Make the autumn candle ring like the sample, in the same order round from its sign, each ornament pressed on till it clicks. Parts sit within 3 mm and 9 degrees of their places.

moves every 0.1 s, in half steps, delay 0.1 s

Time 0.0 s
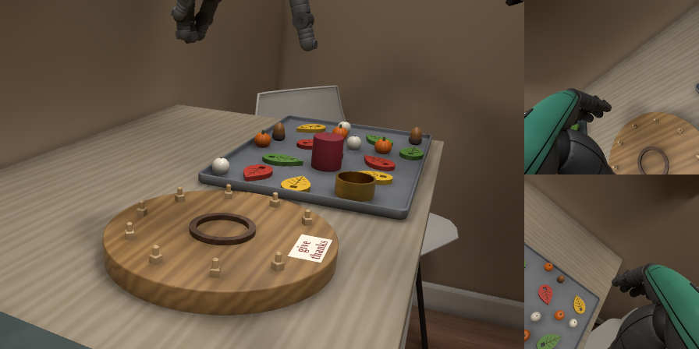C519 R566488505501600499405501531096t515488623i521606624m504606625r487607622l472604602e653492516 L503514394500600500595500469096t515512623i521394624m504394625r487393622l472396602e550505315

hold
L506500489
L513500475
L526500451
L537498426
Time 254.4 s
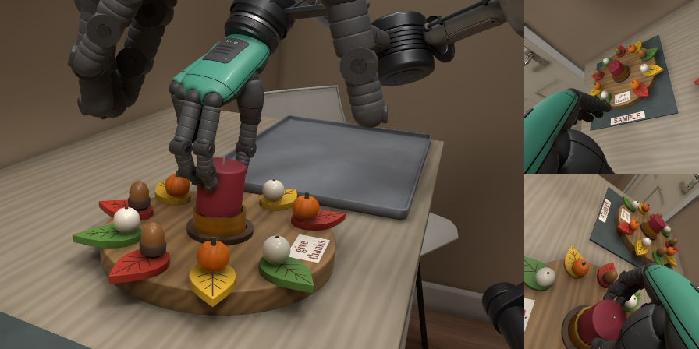C519 R497547389501600500439501421042t516517624i524574625m506574625r490543556l478542551e560523472 L502514315500600500600500492096t515512623i521394624m504394625r487393622l472396602e577496251

R498496501498500496500
R498500501496500491500
R498506501496502491500
R500510500
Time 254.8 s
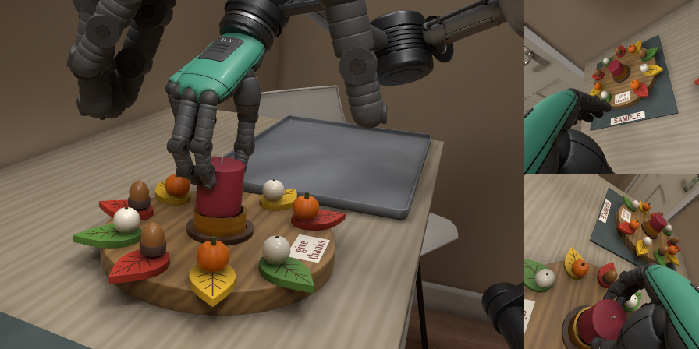C519 R497547389505600499439502421042t516517624i524574625m506574625r490543556l478542551e560523472 L502514315500600500600500492096t515512623i521394624m504394625r487393622l472396602e577496251

R500498500500500500500
hold
hold
hold
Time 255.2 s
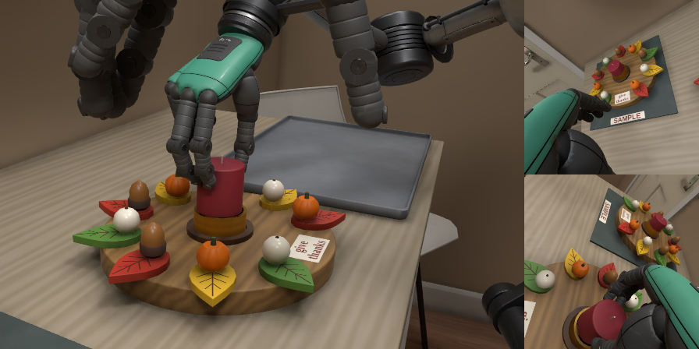C519 R497547389505600498438502421042t516517624i524574625m506574625r490543556l478542551e559523472 L502514315501600500600500492096t515512623i521394624m504394625r487393622l472396602e577496251

hold
hold
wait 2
R503500501
hold
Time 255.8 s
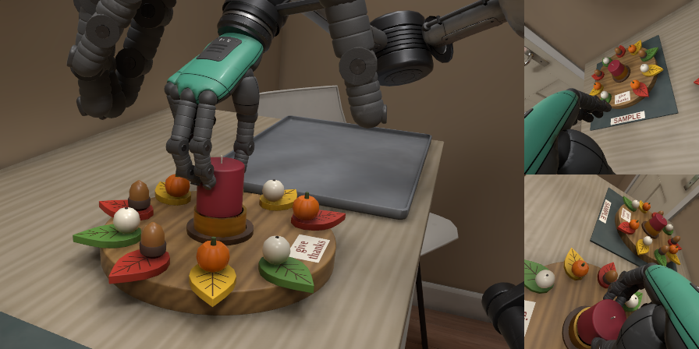C519 R497547389505600498438502421042t516517624i524574625m506574625r490543556l478542551e559523471 L502514315500600500600500492096t515512623i521394624m504394625r487393622l472396602e577496251

R500504500
R500506500
R500508500
R500508500
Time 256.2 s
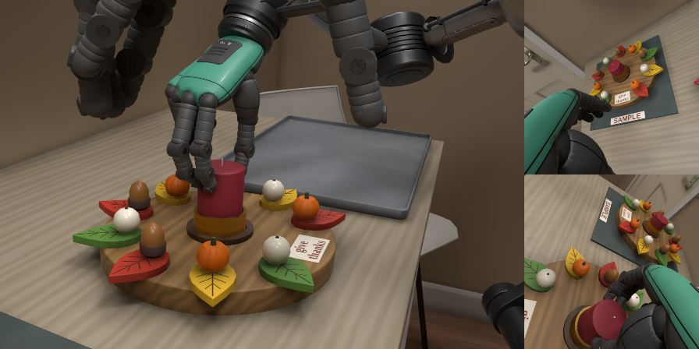C519 R497548389505600498438502421042t516517624i524574625m506575625r490543556l478542551e560523472 L502514315500600500600500492096t515512623i521394624m504394625r487393622l472396602e577496251

R502510499
R502510499t500519496i499492499m500493499
R500508500
R500508500
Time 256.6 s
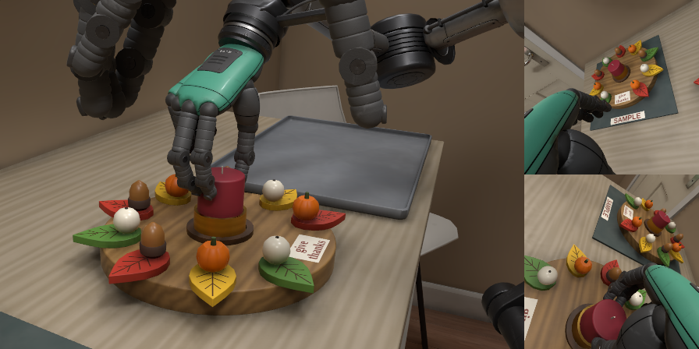C519 R497550389505600498438502421042t515518624i524574625m506575625r490543556l478542551e560524472 L502514315500600500600500492096t515512623i521394624m504394625r487393622l472396602e577496251

R500510500
R500510500
R500508500
hold
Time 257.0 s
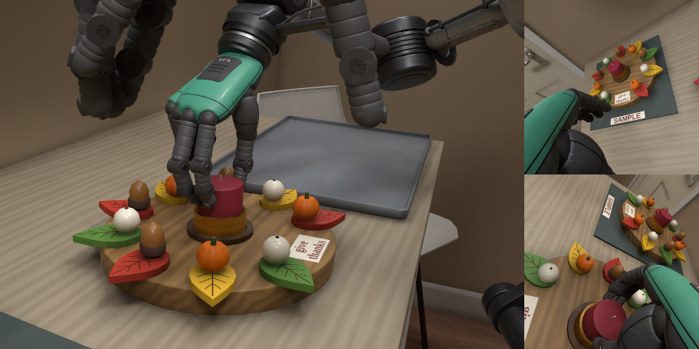C519 R497552389505600498438502421042t515518624i524575625m506576626r490543556l478542551e561525472 L502514315500600500600500492096t515512623i521394624m504394625r487393622l472396602e577496251

hold
R500504500t501510498i499494499m500495498
R501506502t500502500i500499500m500499500
R501504502t500499500i500501500m500501500
R501502502t500499500i500502500m500502500
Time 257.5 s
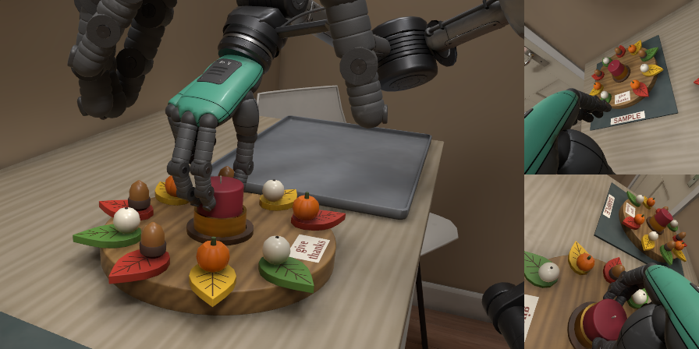C519 R497552389505600498438502421044t515517624i524576625m506576625r490543556l478542551e561525472 L502514315500600500600500492096t515512623i521394624m504394625r487393622l472396602e577496251

R501500502t500498500i500502500m500502500
R500496500t500498500i500502500m500502500
R502484499t500493500i500507500m500506500r500498502l500499502
R503468501m500506500r500499504l500499503
R508446508r500497504l501497504
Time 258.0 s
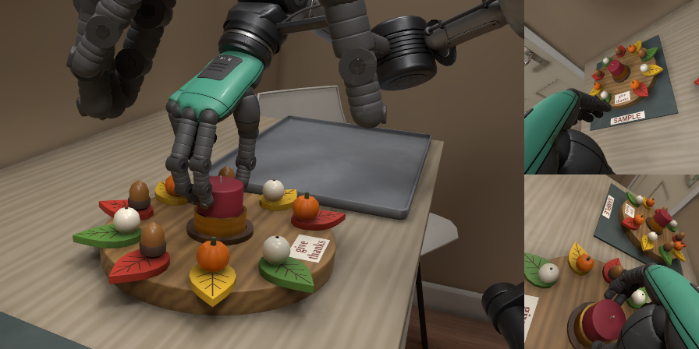C519 R497550389505600498438502421055t515512624i524582625m507582625r490542557l478541552e561525472 L502514315500600500600500492096t515512623i521394624m504394625r487393622l472396602e577496251

R518430517r500499506l501499505
R537426532r500500504
R552430548501500502500i499500500r500500504l500500503
R566444560
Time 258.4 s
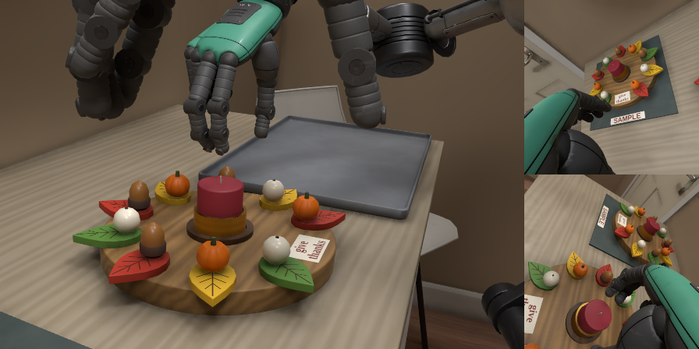C519 R503536394505600498438502421060t515509624i524584625m507584625r490541563l478539557e561520475 L502514315501600500600500492096t515512623i521394624m504394625r487393622l472396602e577496251

R572458565503500501500r500500502l500500502
R576468568
R576476568501500502500r500500501l501500501
R574484569
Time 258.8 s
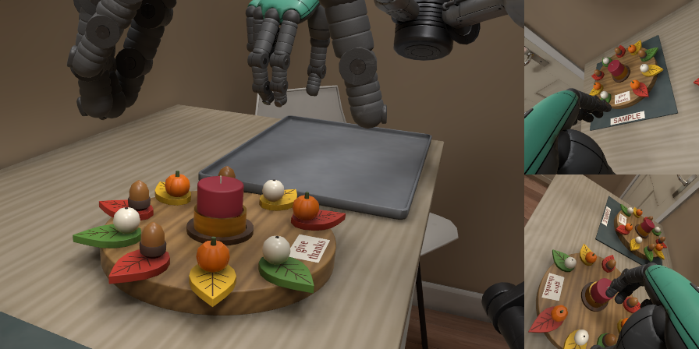C519 R518528408502600499438501422060t515509624i523584625m507584625r490541565l478539559e573514489 L502514315501600500600500492096t515512623i521394624m504394625r487393622l472396602e577496251

R570492566
R555500549502498499500
R537506532
R519504514
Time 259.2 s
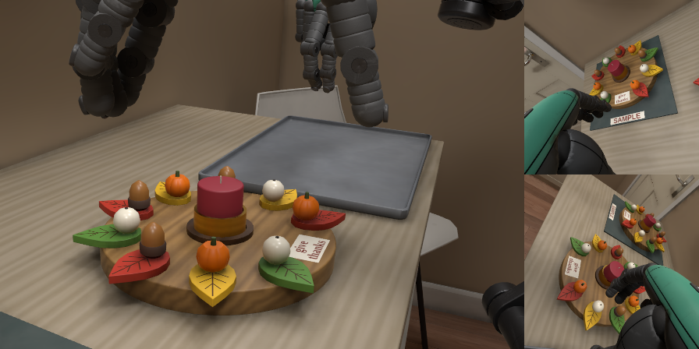C519 R531526420501600500438501421060t515509624i523584625m507584625r490540566l479539560e595502501 L502514316500600500600500492096t515512623i521394624m504394625r487393622l472396602e577496251

R506502504500500500500
hold
hold
hold
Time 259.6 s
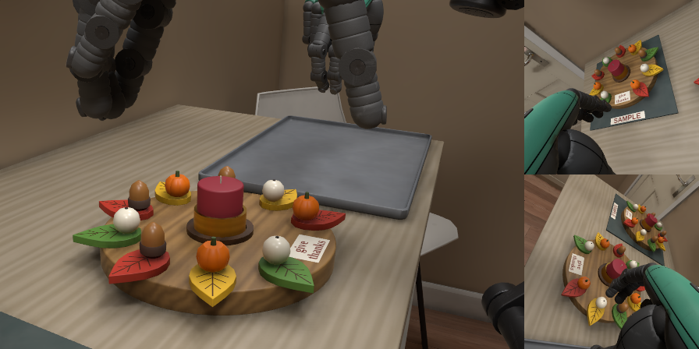C519 R532527421501600500438501421060t515509624i523584625m507584625r490540566l479539560e600497502 L502514315501600500600500492096t515512623i521394624m504394625r487393622l472396602e577496251

hold
hold
hold
hold
